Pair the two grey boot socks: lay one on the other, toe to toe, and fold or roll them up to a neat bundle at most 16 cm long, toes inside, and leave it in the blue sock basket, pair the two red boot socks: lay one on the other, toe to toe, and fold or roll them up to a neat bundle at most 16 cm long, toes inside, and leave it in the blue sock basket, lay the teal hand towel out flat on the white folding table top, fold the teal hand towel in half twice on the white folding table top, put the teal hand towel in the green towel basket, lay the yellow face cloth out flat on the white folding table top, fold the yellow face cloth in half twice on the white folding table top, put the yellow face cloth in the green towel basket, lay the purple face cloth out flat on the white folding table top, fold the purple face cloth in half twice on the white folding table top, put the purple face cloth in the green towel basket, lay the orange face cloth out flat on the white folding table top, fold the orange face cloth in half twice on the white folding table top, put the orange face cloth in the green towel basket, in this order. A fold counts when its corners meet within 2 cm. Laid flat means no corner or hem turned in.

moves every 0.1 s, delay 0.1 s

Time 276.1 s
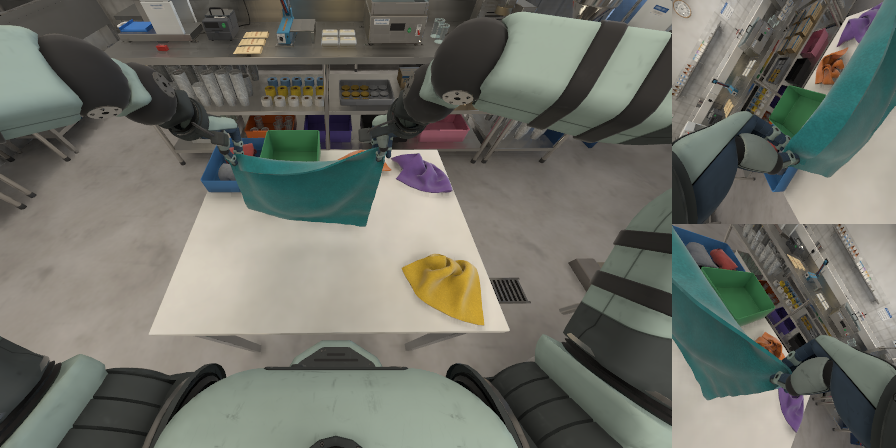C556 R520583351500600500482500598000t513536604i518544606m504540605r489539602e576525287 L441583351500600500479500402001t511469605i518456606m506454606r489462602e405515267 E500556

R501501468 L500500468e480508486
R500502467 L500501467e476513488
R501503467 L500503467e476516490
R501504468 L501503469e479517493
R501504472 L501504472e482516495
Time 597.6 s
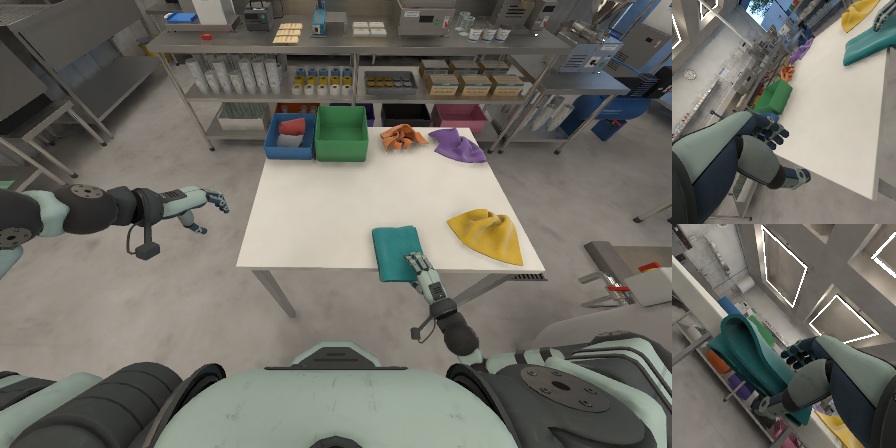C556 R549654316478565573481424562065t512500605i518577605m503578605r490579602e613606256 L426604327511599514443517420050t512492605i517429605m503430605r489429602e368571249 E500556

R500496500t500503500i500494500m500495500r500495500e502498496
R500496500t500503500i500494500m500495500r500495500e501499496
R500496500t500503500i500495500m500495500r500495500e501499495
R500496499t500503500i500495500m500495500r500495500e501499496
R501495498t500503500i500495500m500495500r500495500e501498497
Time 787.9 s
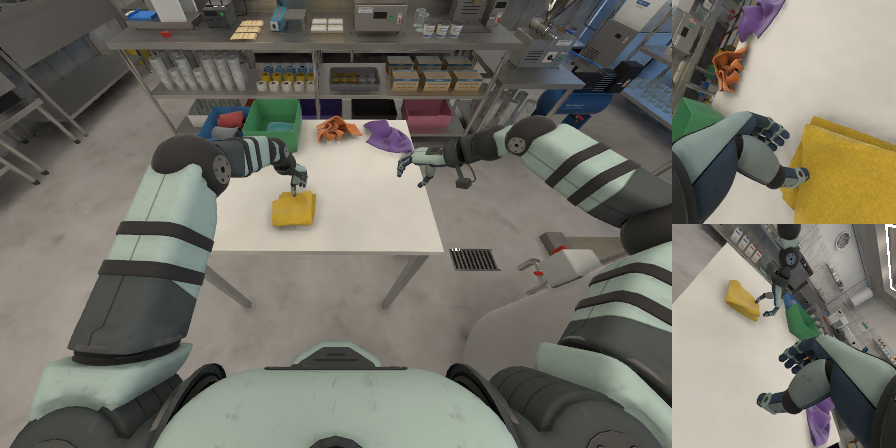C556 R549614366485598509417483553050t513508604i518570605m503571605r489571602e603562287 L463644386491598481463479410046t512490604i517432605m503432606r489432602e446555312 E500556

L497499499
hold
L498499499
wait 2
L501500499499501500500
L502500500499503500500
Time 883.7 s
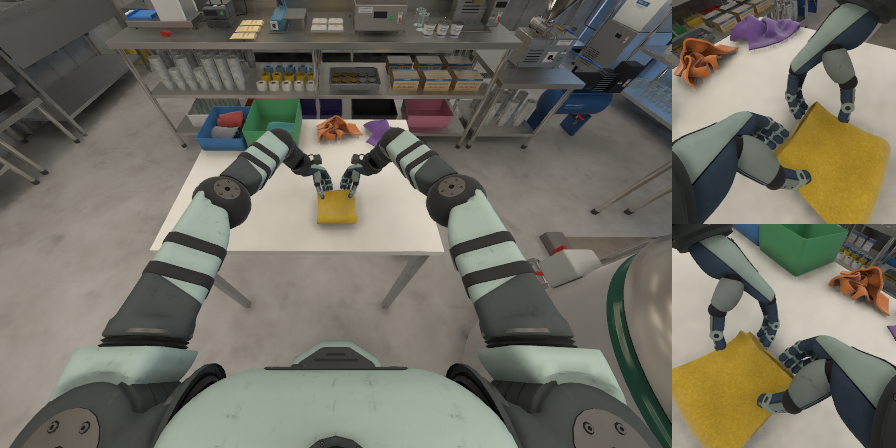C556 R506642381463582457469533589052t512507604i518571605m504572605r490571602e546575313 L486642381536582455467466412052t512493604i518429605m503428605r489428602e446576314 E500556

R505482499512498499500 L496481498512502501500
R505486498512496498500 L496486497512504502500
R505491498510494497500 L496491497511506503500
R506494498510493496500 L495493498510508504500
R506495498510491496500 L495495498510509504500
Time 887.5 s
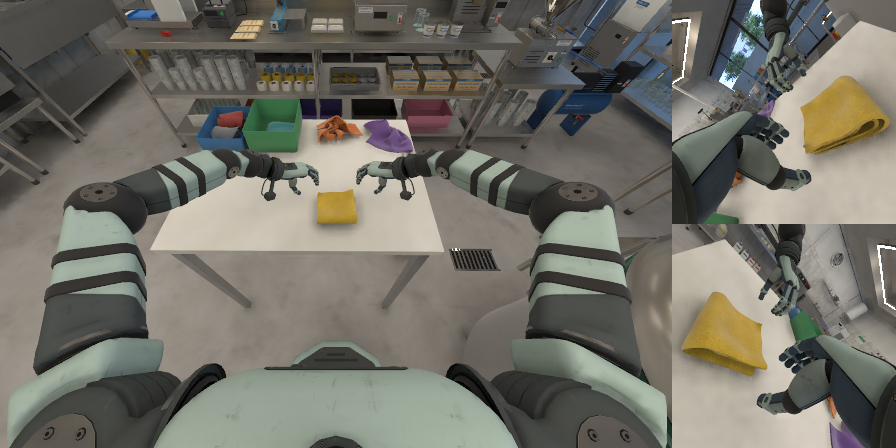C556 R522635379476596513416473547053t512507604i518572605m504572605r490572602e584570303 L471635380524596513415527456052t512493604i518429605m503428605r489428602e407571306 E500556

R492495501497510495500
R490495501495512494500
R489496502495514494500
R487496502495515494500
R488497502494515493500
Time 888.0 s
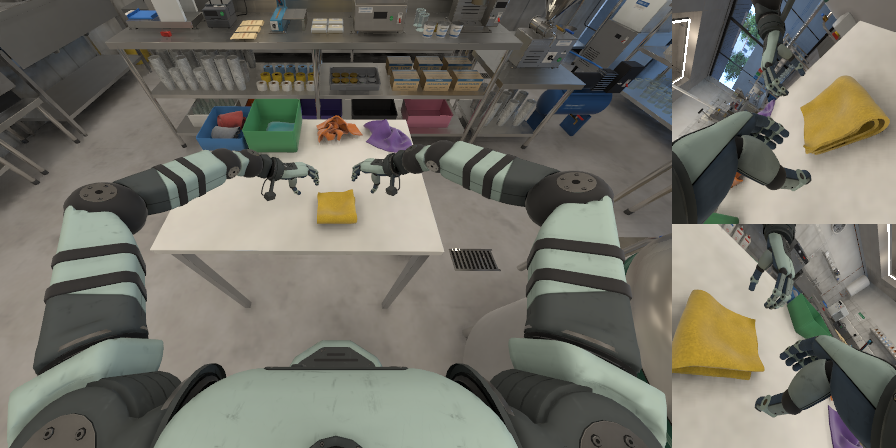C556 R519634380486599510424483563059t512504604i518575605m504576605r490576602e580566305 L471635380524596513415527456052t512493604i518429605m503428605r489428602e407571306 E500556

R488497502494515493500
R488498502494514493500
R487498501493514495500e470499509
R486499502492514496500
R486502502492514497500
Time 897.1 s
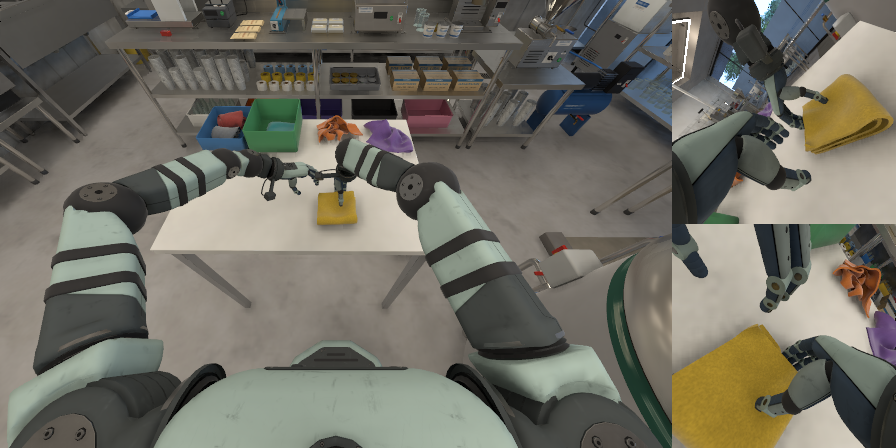C556 R500648378498594465490534593059t512504604i518575605m504576605r490576602e531567311 L471635380524596513415527456052t512493604i518429605m503428605r489428602e407571306 E500556

R501500504
R501499504
R501499504
R501499503
R501498503
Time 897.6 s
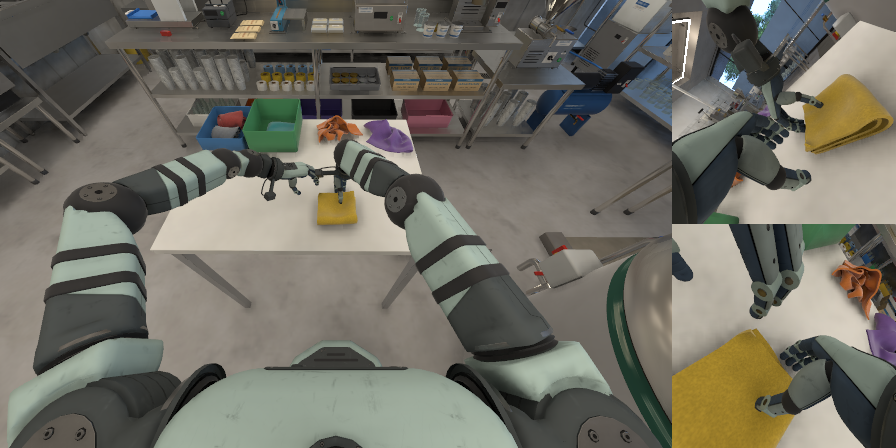C556 R500649381498594465490534593059t512504604i518575605m504576605r490576602e527572310 L471635380524596513415527456052t512493604i518429605m503428605r489428602e407571306 E500556

R501498502
hold
R501499498500499500500
hold
hold
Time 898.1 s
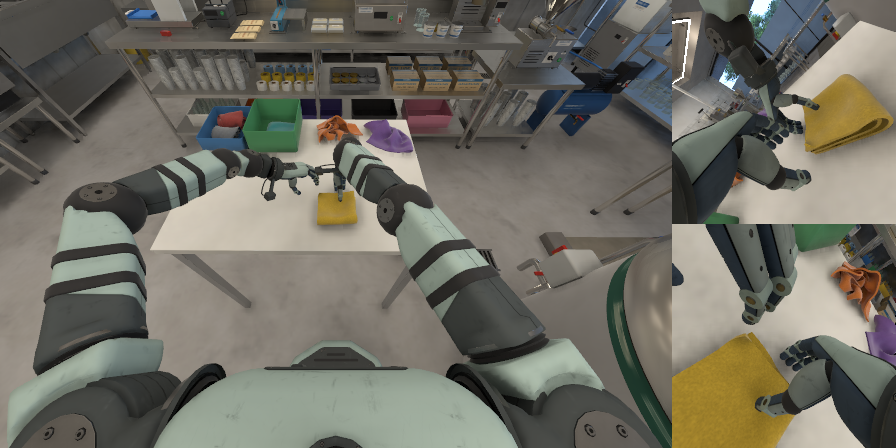C556 R500648383498594465490534593059t512504604i518575605m504576605r490576602e524577309 L471635380524596513415527456052t512493604i518429605m503428605r489428602e407571306 E500556

hold
hold
hold
R503498497
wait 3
R502496497
R502492497
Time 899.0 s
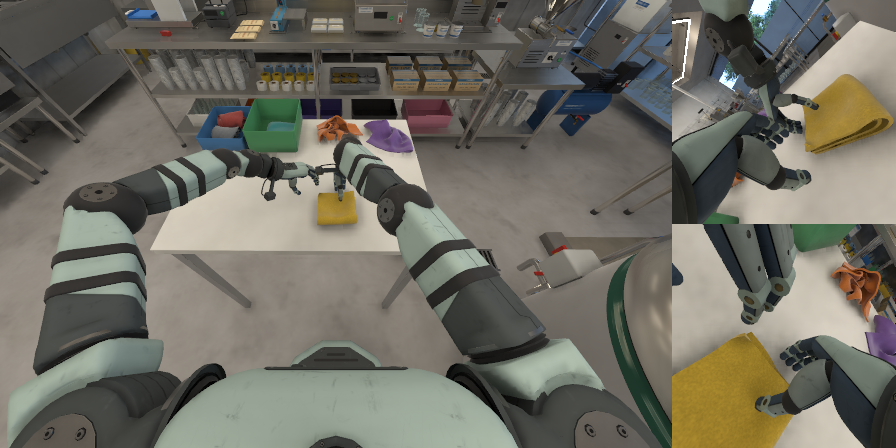C556 R500648383498594465490534593059t512504604i518575605m504576605r490576602e524577309 L471635380524596513415527456052t512493604i518429605m503428605r489428602e407571306 E500556

R502486496501500500500
R504483496502498500500
R508481497506494500500
R512482496509490501500
R516482495510488501500
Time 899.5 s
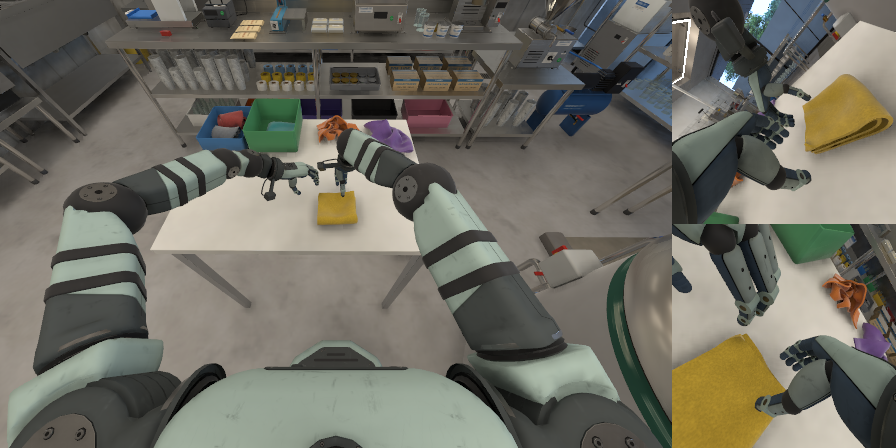C556 R502641383500596471484529594059t512504604i518575605m504576605r490576602e530567310 L472635380524596513415527456052t512493604i518429605m503428605r489428602e408571306 E500556

R519484495510487501500e535470499
R520487495510487501500
R521489494510487501500
R519491492510487503500
R518492491510487504500
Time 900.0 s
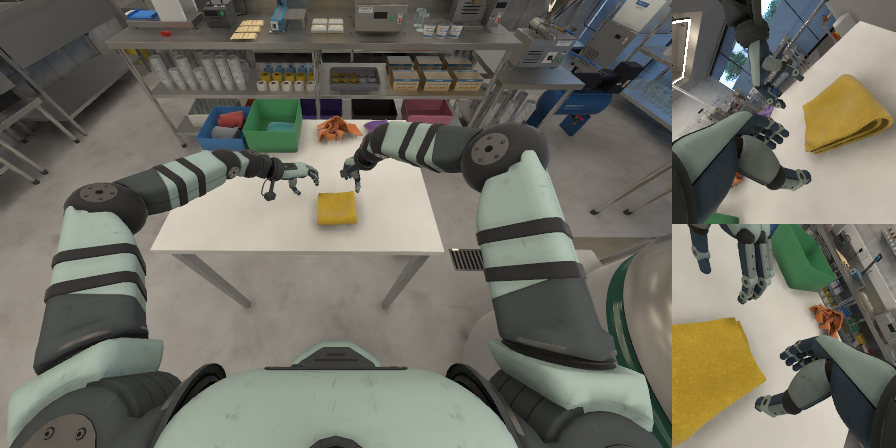C556 R511634382504599490461510592059t512504604i518575605m504576605r490576602e549550309 L471636380524596513415527456052t512493604i518429605m503428605r489428602e407571306 E500556

R518493489509488505500
R518493488509488506500
R518493486508487507500
R518495484508487507500
R516496484508489506500
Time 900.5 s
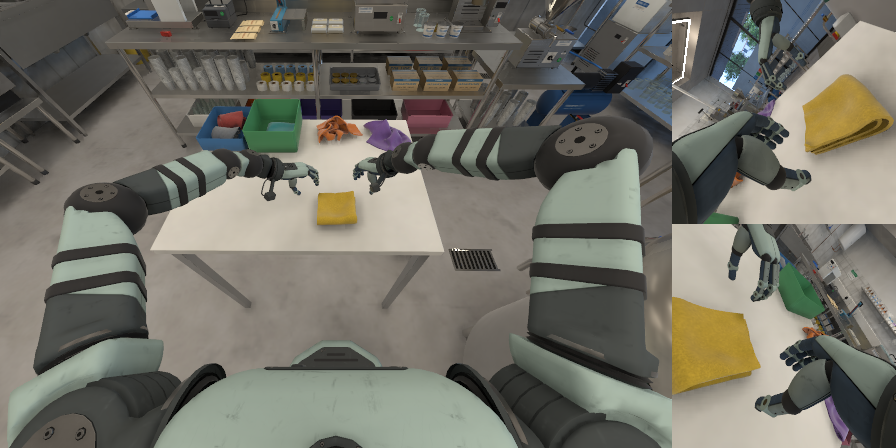C556 R519630376494600507441491580059t512504604i518575605m504576605r490576602e569545304 L471636380524596513415527456052t512493604i518429605m503428605r489428602e407571306 E500556

R513498485507490505500
R509499489505493504500
R506499493503496502500
R503499496501498501500
hold
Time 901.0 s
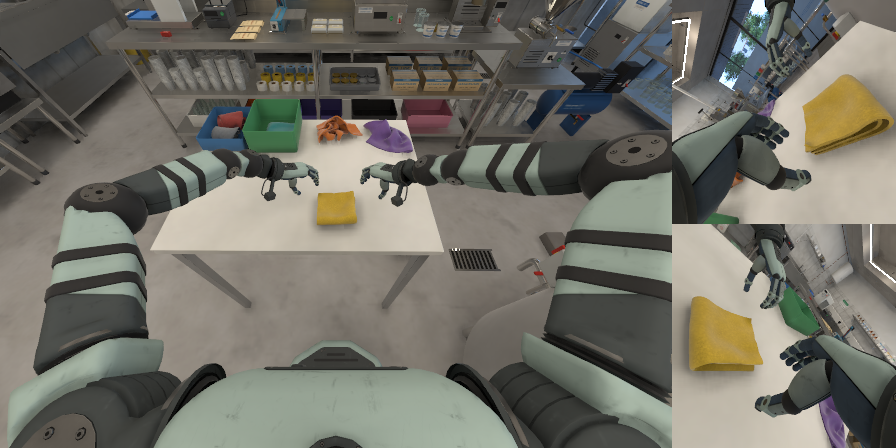C556 R524629371486598516432479570059t512504604i518575605m504576605r490576602e581546299 L471636380524596513415527456052t512493604i518429605m503428605r489428602e407571306 E500556

hold
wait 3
R499500500
R498500500
R498500500
hold
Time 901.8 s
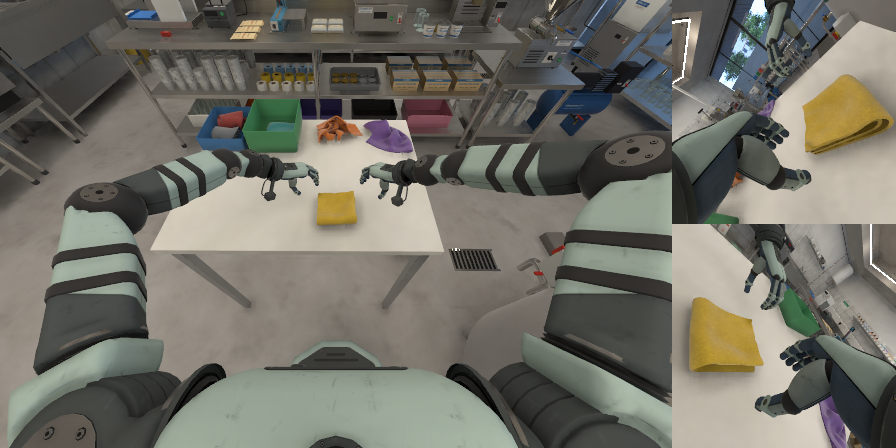C556 R524629371485598515432479570059t512504604i518575605m504576605r490576602e581547299 L471636380524596513415527456052t512493604i518429605m503428605r489428602e407571306 E500556

hold
hold
L503499500
L507499501500500499500
L514500503
L519500505501500499500
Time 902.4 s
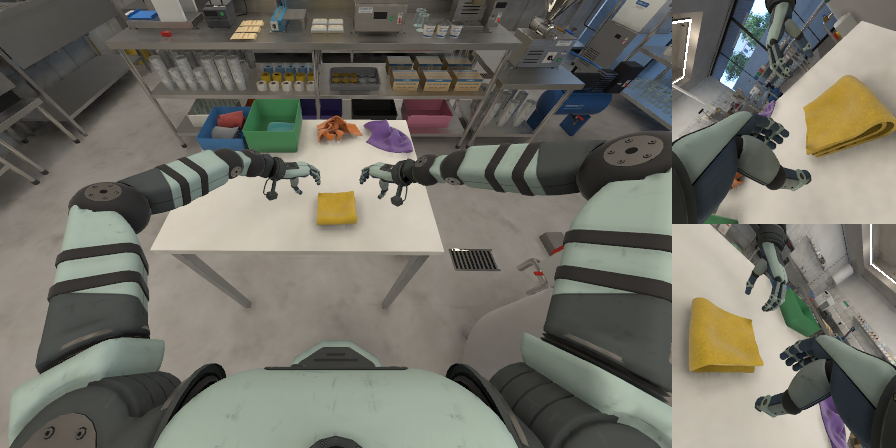C556 R524629371485598515432479570059t512504604i518575605m504576605r490576602e581547300 L473636381524596513415527455052t512493604i518429605m503428605r489428602e408572306 E500556

L521501507501500498500
L521503507
L520504506501501498500
L518505505
L515507504501500499500
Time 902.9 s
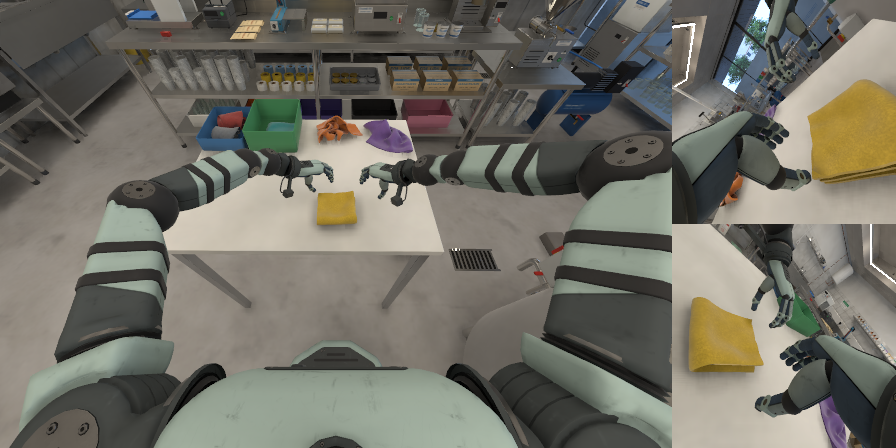C556 R524630371485598515432479570059t512504604i518575605m504576605r490576602e581547300 L484637385527595513415530457052t512493604i518429605m503428605r489428602e417575310 E500556

L513508503
L508509501
L505507499
hold
hold
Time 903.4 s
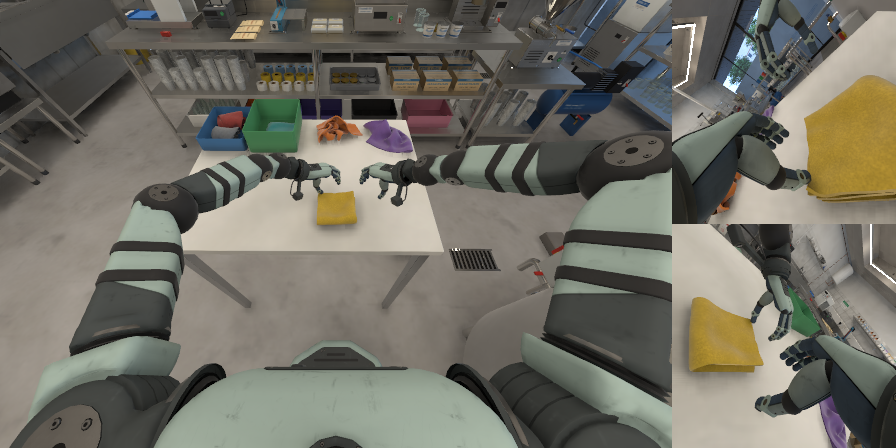C556 R524629371485598515432479570059t512504604i518575605m504576605r490576602e581547299 L489641386528595514415531457052t512493604i518429605m503428605r489428602e423578312 E500556

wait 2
L500500499
L499501499
L499503498
L498504498
L497505498
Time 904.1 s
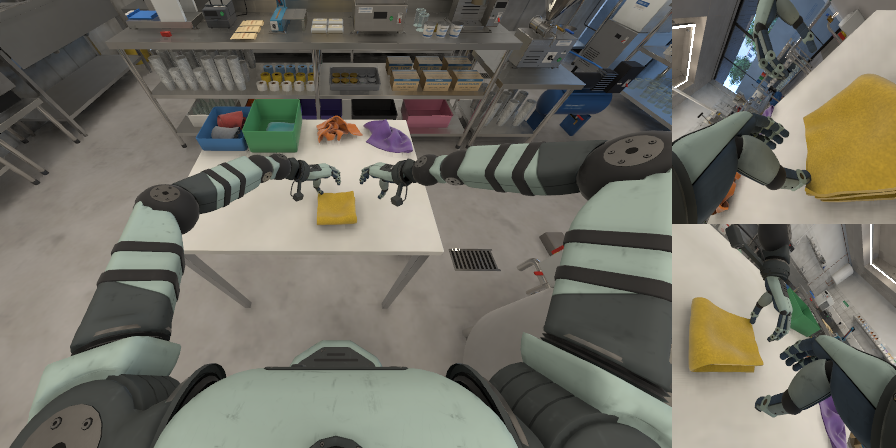C556 R524629371485598515432479570059t512504604i518575605m504576605r490576602e581547300 L489642386528595514415531457052t512493604i518429605m503428605r489428602e423579312 E500556

L496505499
L496505499
L497504500
L498502500
L499501500
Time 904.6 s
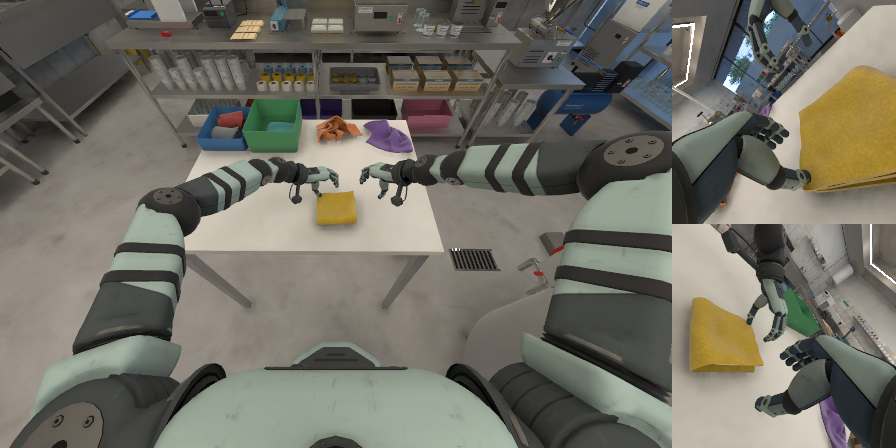C556 R524629371485598515432479570059t512504604i518575605m504576605r490576602e581547300 L487645386528595514415531457052t512493604i518429605m503428605r489428602e423581312 E500556

L499500499
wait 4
L499500499
hold
L500501498
L500501498
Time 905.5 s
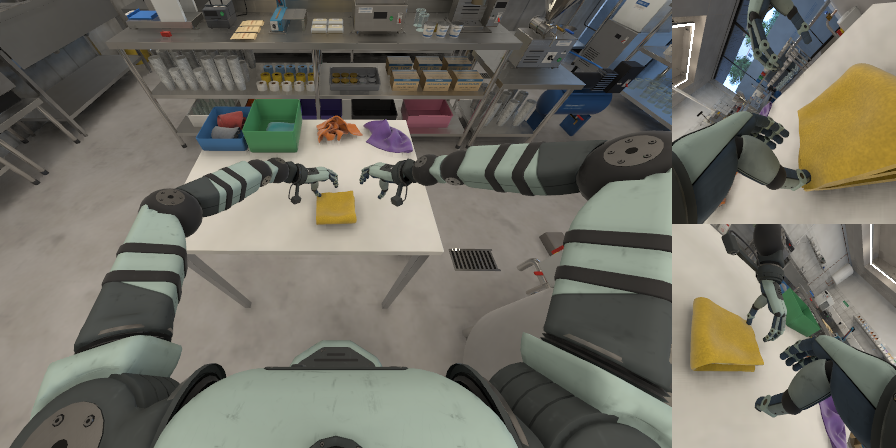C556 R524629371485598515432479570059t512504604i518575605m504576605r490576602e581547300 L487646387528595514415531457052t513493604i518429605m503428605r489428602e423581312 E500556

hold
L500501499
hold
hold
R500499499 L500501498t500501500
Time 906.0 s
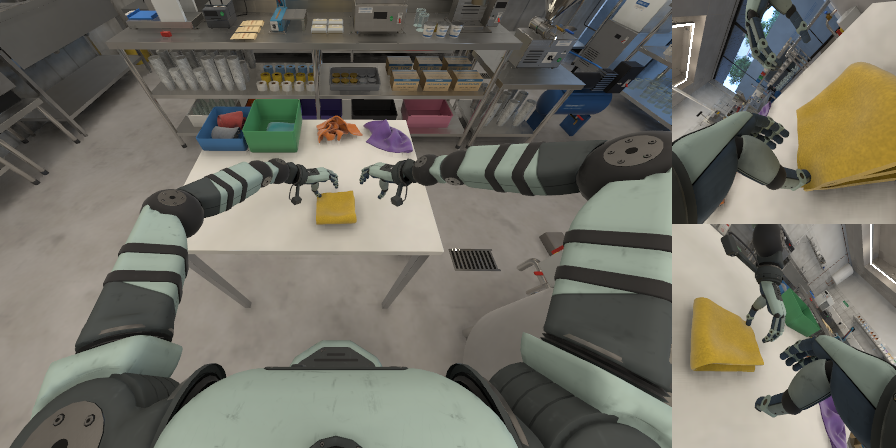C556 R524629371485598515432479570059t512504604i518575605m504576605r490576602e581547300 L487647387528595514415531457052t512493604i518429605m503428605r489428602e423582312 E500556

hold
hold
L499501499
Lt501501500
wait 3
L500501499
L500502498
L500502498t500502500
hold
L500502499
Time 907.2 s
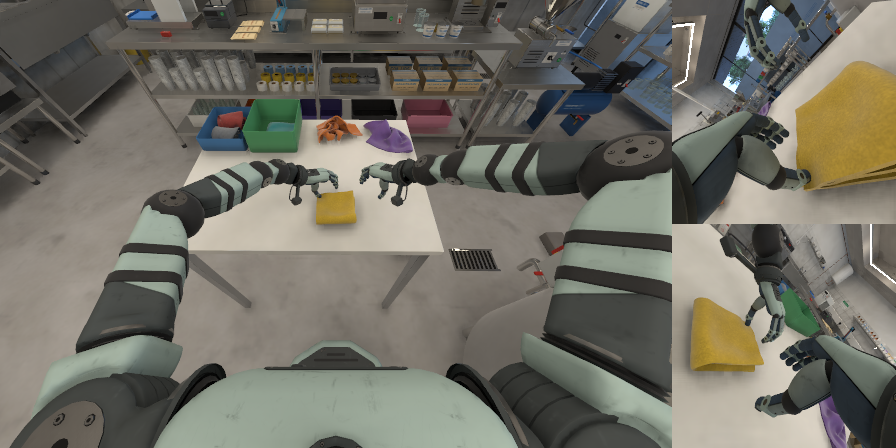C556 R524629372485598515432479570059t512504604i518575605m504576605r490576602e581547300 L487647387527595514415531457052t513493604i518429605m503428605r489428602e424582312 E500556

L500503499
hold
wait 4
L499501498t500501501
L499499498
L499497498
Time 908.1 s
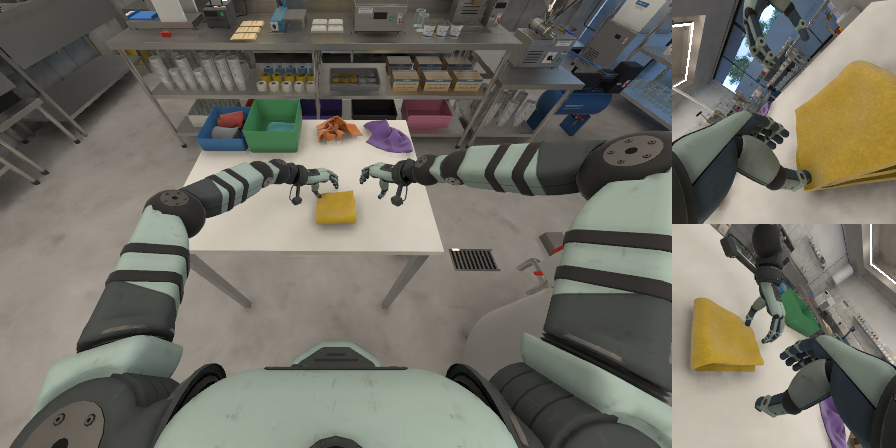C556 R524629372485598515432479570059t512504604i518575605m504576605r490576602e581547300 L487647387527595514415531457053t513493604i518429605m503428605r489428602e424582312 E500556

L499494498t500501500
L498491497500499500500
L498489497
L497489496
L495489496t500500499
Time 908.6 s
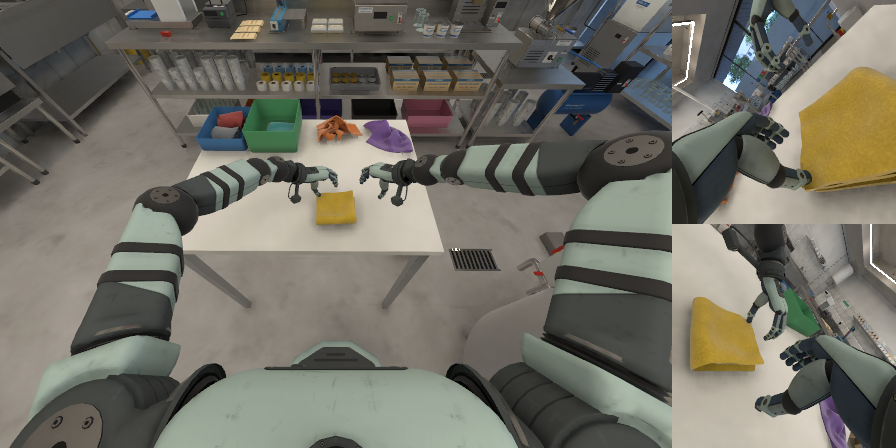C556 R524629371485598515432479570059t512504604i518575605m504576605r490576602e581547299 L487644386527595514416531456053t512494605i518429605m503428605r489428602e422579311 E500556

L495491495
L495492495t500499500
L496494496
L497496496
hold
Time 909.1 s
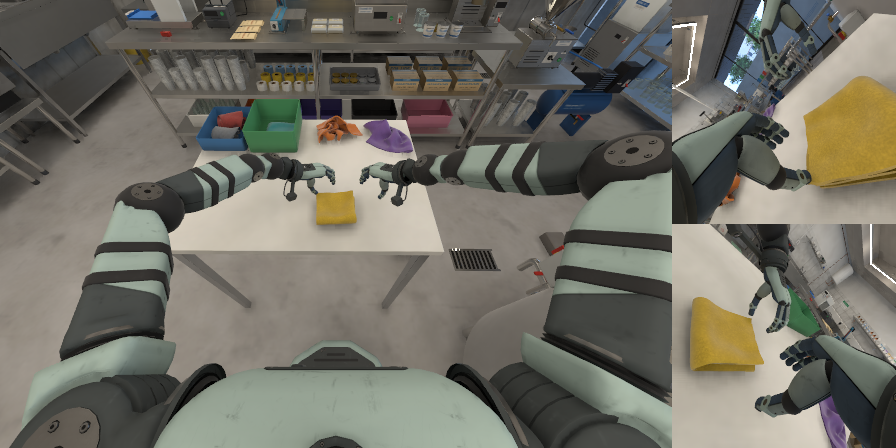C556 R524629371485598515432479570059t512504604i518575605m504576605r490576602e581547300 L484640384527595514416531456053t513493605i518429605m503428605r489428602e418576310 E500556

hold
hold
L502500500
L503501501
L505503502
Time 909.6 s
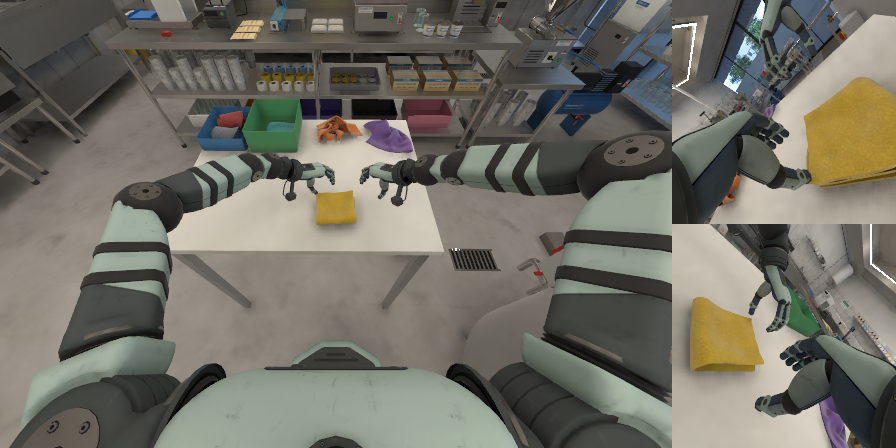C556 R524629371485598515432479570059t512504604i518575605m504576605r490576602e581547300 L485640384527595514416531456052t513493605i518429605m503428605r489428602e418576310 E500556

L506505502
L505507502500501499500
L502508502
L501508501
L500508500
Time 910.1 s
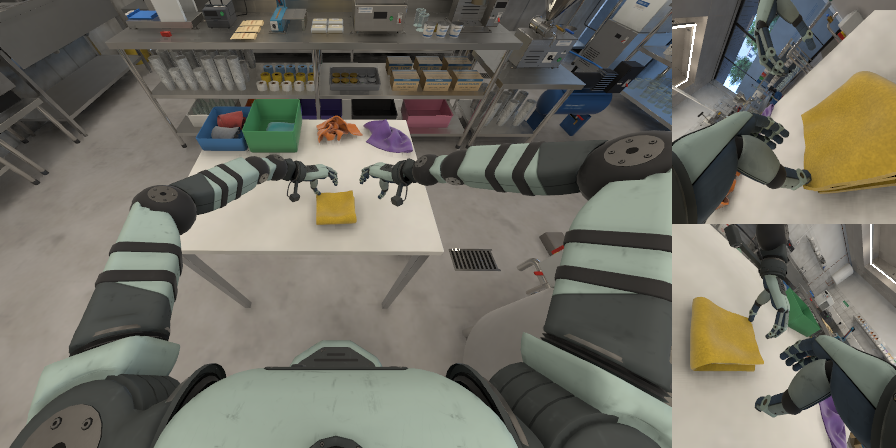C556 R524629371485598515432479570059t512504604i518575605m504576605r490576602e581547299 L487643386528595514416531457052t513493605i518429605m503428605r489428602e422579311 E500556

L499506499
L499504499
hold
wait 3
L500500499t500501499
L500501499
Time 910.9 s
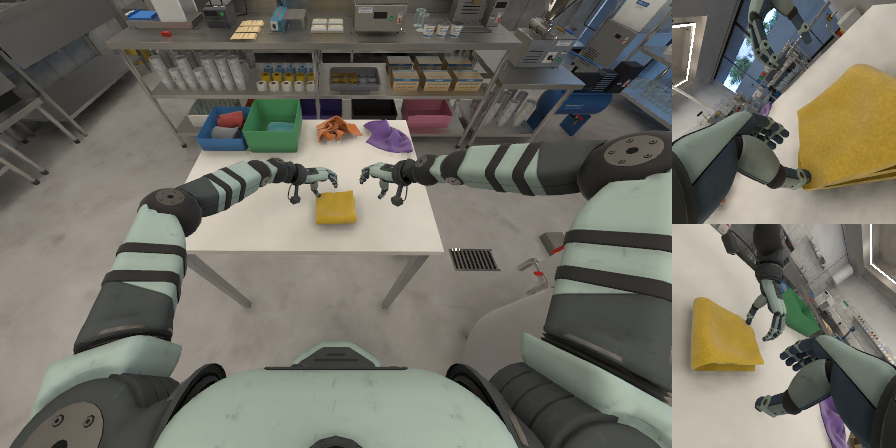C556 R524629371485598515432479570059t512504604i518575605m504576605r490576602e581547300 L486646387528595514416531457052t513493605i518429605m503428605r489428602e423581312 E500556

L500502498
L500502498
hold
L500501498
hold
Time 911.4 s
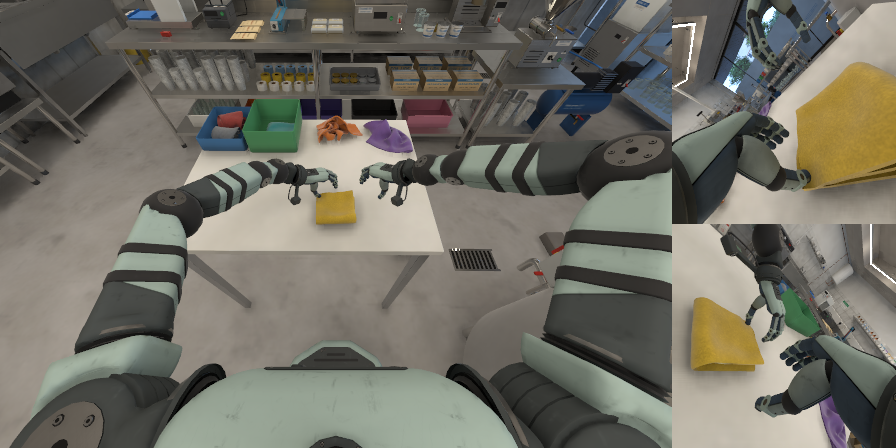C556 R524629371485598515432479570059t512504604i518575605m504576605r490576602e581547300 L487647387528595514416531457052t513493604i518429605m503428605r489428602e423582312 E500556

L500502499t500501501
L500502499
hold
L499502499
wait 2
Lt499501500
hold
L500503498
hold
L499502499
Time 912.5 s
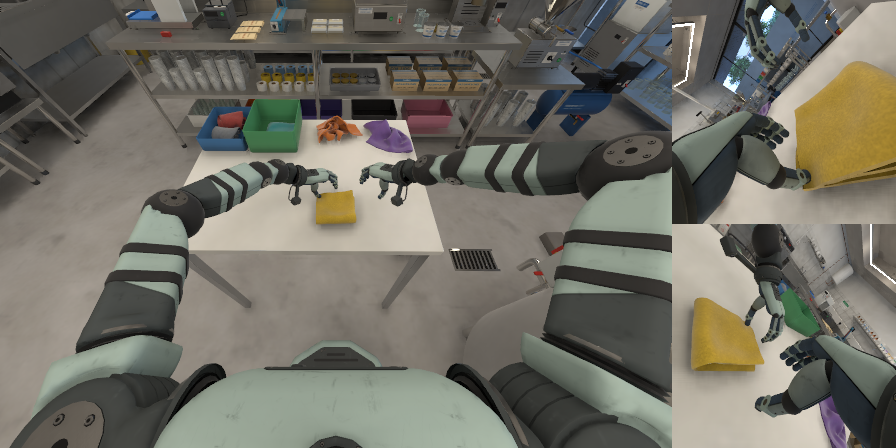C556 R524629372485598515432479570059t512504604i518575605m504576605r490576602e581547300 L487647387528595514415531457052t512493605i518429605m503428605r489428602e424582312 E500556

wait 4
Lt500502500
hold
L500503499
hold
hold
L499502498
hold
hold
hold
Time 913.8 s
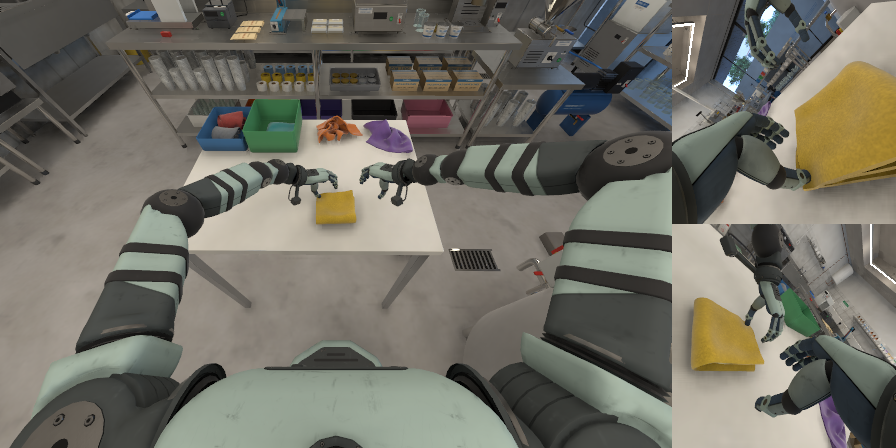C556 R524629372485598515432479570059t512504604i518575605m504576605r490576602e581547300 L487647387528595514415531457052t512493605i518429605m503428605r489428602e424582312 E500556

hold
Lt500502499
L500503499
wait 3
Lt500502501
hold
hold
L499500499t500505501i500497500m500497500r500497500
L499498499t500507500i500496500m500496500r500496500
L499495498t500507500
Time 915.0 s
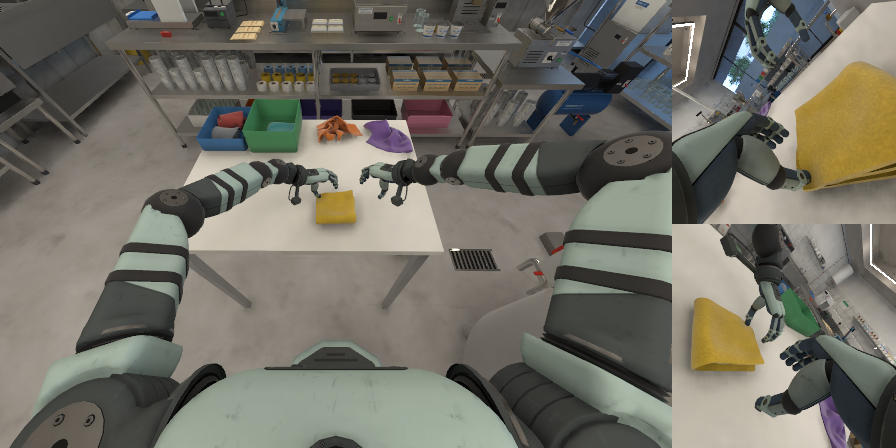C556 R524629372485598515432479570059t512504604i518575605m504576605r490576602e581547300 L487647387528595514415531457054t513494605i518427605m503427606r489427602e424582312 E500556

L498491497500500500500t500507500
L498489497500502501500
L499488497500504503500
L501489493499506504500t500499500
L502491490498508504500t500496500
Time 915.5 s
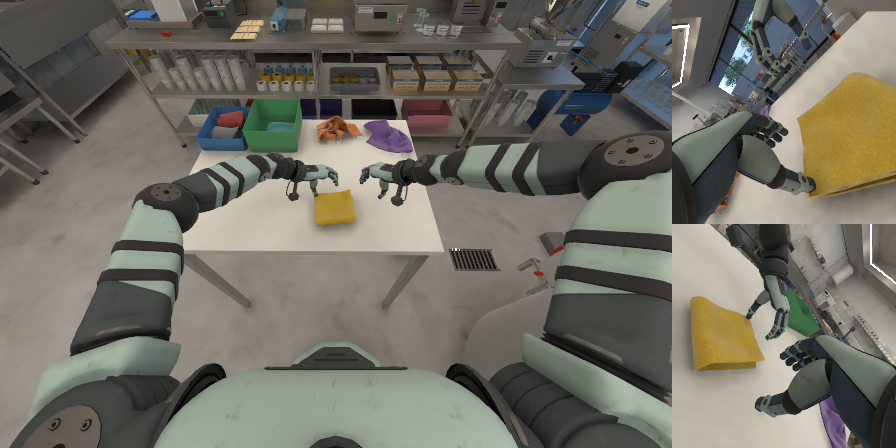C556 R524629371485598515432479570059t512504604i518575605m504576605r490576602e581547300 L486642386526596512413528460064t512501605i518425605m503424605r489424602e423578312 E500556

L503493487498508504500
L503494487498507504500
L503496489499505503500
L502497492500504502500
hold
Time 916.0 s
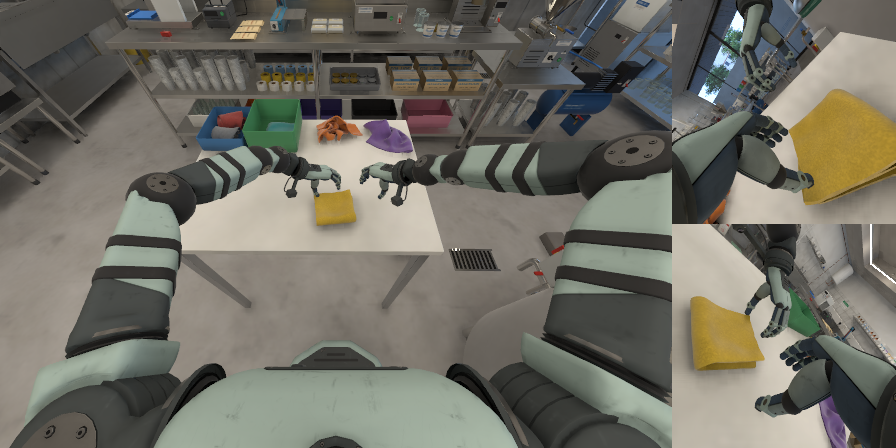C556 R524629371485598515432479570059t512504604i518575605m504576605r490576602e581547300 L488640380521598507407522470060t513497605i518425605m503424605r489424602e424573312 E500556

hold
hold
L503500497499501501500t500499500i500502500m500502500r500501500
L506500494499502503500m500501500
L511500491499505506500t500493500i500505500m500503499
L515500489498507508500t500499500i500501500m500501500r500501500
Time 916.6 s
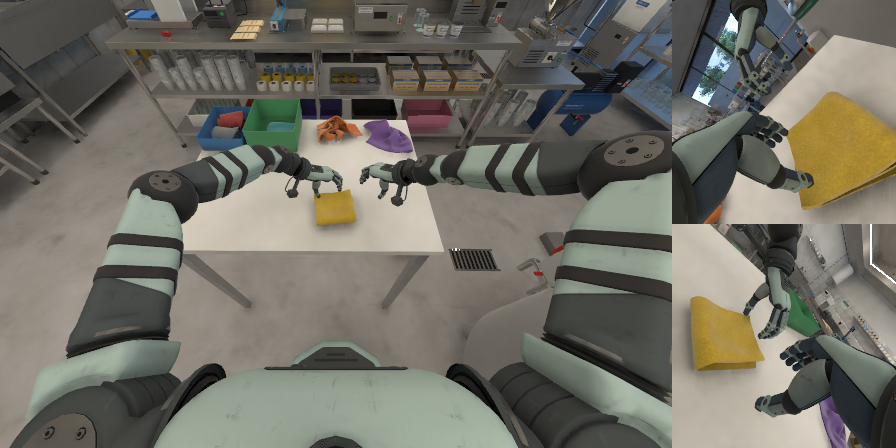C556 R524629371485598515432479570059t512504604i518575605m504576605r490576602e581547299 L489640379518598505406519472059t513497605i518426605m503425605r489425602e426571313 E500556

L516503489498509510500t500498500i500502500m500502500
L514505490498510510500t500502499i500498500m501500500
L508507493498508508500
L503510496499505506500t500501500m500499500
L500513498
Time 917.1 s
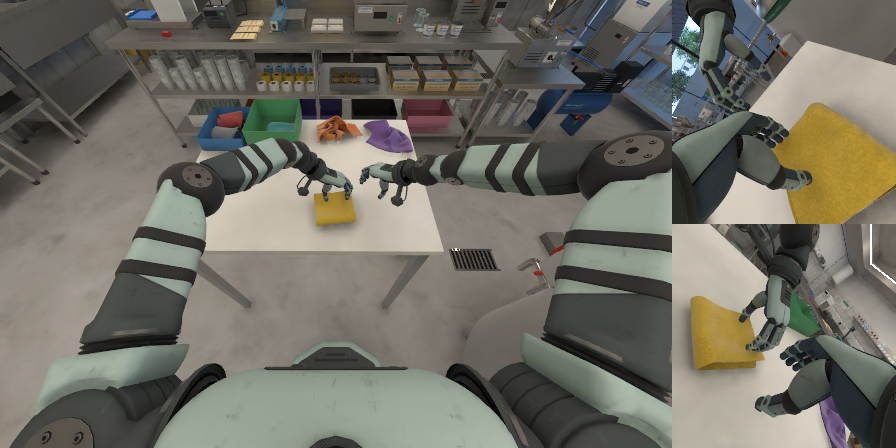C556 R523629371485598515432479570059t512504604i518575605m504576605r490576602e581547299 L495642375503600500401503487055t513495604i518427605m504427605r489426602e438569314 E500556

L500514498500501501500
L499511498
L499507498
hold
hold
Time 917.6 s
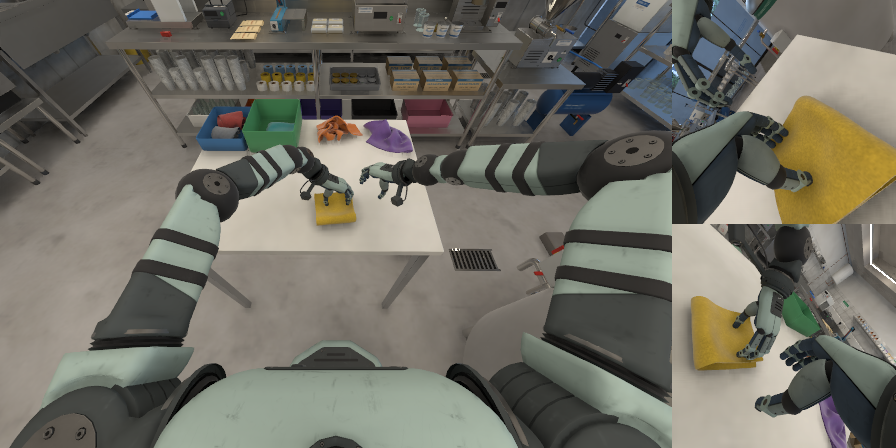C556 R524629371485598515432479570059t512504604i518575605m504576605r490576602e581547299 L496648374500600500401500489057t513495605i518426605m503426605r489426602e442573314 E500556

hold
hold
Lm500501500
Lt500500499
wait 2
Lt500499500
hold
Lm501501500
hold
L499501497500498500500
L499501495500496500500t500499501
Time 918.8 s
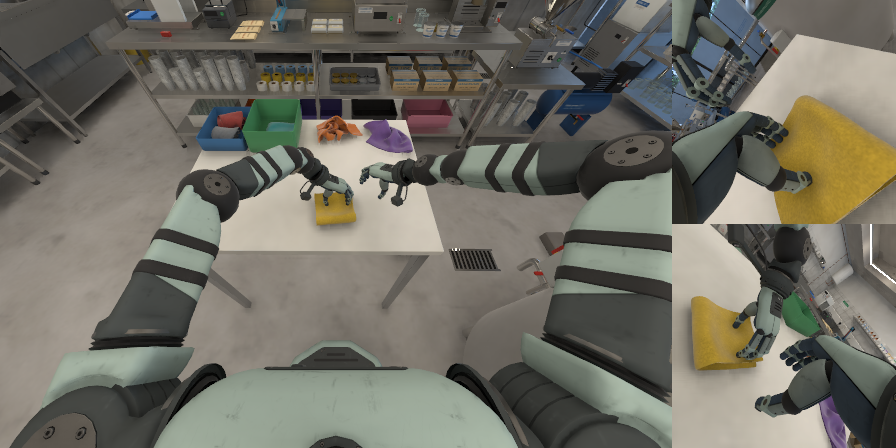C556 R524629371485598515432479570059t512504604i518575605m504576605r490576602e581547300 L496648374500600500401500489056t512495604i518426605m504426605r489426602e442573314 E500556

L497501492500494500500
L496501490500491500500
L495502488499488500500t501499500
L495502486499486500500e478498498
L495501485500485501500t502500500
